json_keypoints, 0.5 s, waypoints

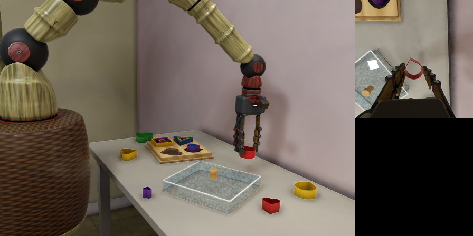R 701 -231 95, 0 0 -100, 99 -16 0, 52. Base. Camera -90 -1054 446, 51 83 -22, 86 -52 2
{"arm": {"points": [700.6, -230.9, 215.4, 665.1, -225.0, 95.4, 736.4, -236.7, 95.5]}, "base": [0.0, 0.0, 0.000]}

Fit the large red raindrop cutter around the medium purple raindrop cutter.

{"arm": {"points": [680.5, -153.5, 216.8, 654.5, -129.0, 96.8, 706.4, -177.7, 96.7]}, "base": [-0.1, -0.2, 0.000]}
